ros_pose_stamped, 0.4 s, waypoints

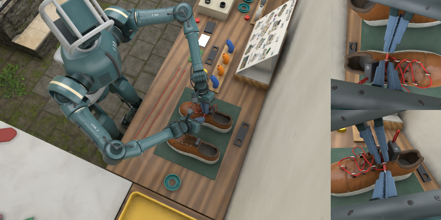R 582 36 99, 38 74 -56, 90 -14 42, 2. L 582 84 114, 37 -29 -88, -90 14 -42, 7. Base. Camera 676 -530 1392, -20 38 -90, 90 43 -2
right_pose: {position: {x: 0.5816, y: 0.0364, z: 0.0994}, orientation: {x: -0.607, y: -0.642, z: -0.450, w: 0.133}}
right_gripper: {position: 0.0019}
left_pose: {position: {x: 0.5817, y: 0.0835, z: 0.1136}, orientation: {x: -0.612, y: 0.753, z: -0.237, w: 0.051}}
left_gripper: {position: 0.0072}
base: {forward: 0.0000, left: 0.0000, turn_left: 0.000}

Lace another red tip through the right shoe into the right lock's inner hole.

right_pose: {position: {x: 0.5766, y: 0.0119, z: 0.1044}, orientation: {x: -0.645, y: -0.651, z: -0.393, w: 0.077}}
right_gripper: {position: 0.0012}
left_pose: {position: {x: 0.5790, y: 0.0845, z: 0.1176}, orientation: {x: -0.615, y: 0.751, z: -0.233, w: 0.052}}
left_gripper: {position: 0.0086}
base: {forward: -0.0006, left: 0.0002, turn_left: 0.000}
